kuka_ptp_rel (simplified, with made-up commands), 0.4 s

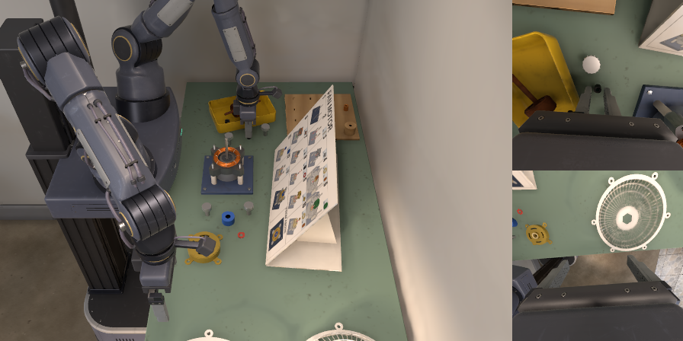R joints 21 1 -37 101 -11 62 -54, 231 -542 256, 0 0 -100, 0 -100 0, 110. L joints -30 51 -29 121 10 16 0, 374 147 30, 0 0 -100, -1 -100 0, 23. Torso joints 580. Base. Camera 402 -1026 1086, 0 69 -73, 100 0 0

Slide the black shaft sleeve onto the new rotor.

R: PTP_REL {A1 0.03, A2 -0.06, A3 -0.03, A4 0.04, A5 0.00, A6 -0.02, A7 -0.07}
L: PTP_REL {A1 1.44, A2 1.85, A3 1.13, A4 -0.26, A5 0.25, A6 -1.95, A7 -0.25}
